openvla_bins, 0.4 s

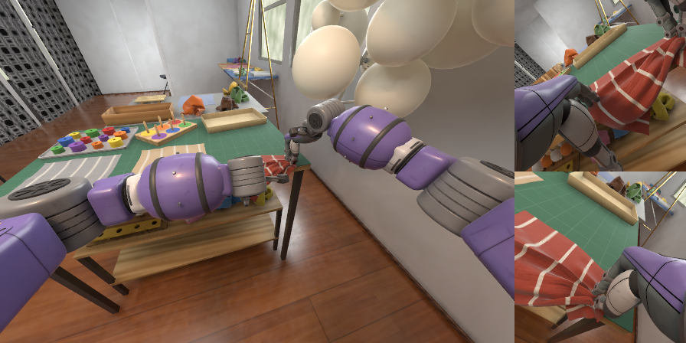R 116 -39 616, -4 80 59, -29 -58 76, 0, tips 12 41 122, 22 49 125, 5 53 125, -13 47 121. L -48 46 540, -8 62 78, 28 77 -58, 96, tips 15 12 123, 21 -106 124, 3 -107 125, -13 -107 122. Base. Head 0 37. Camera 362, 0 -80 -60

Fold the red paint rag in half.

128 128 128 128 128 128 0 128 128 128 128 128 128 128 128 128 128 128 128 127 126 134 128 128 128 255 128 128 128 128 128 128 128 128 128 128 128 128 128 128 128 128 128
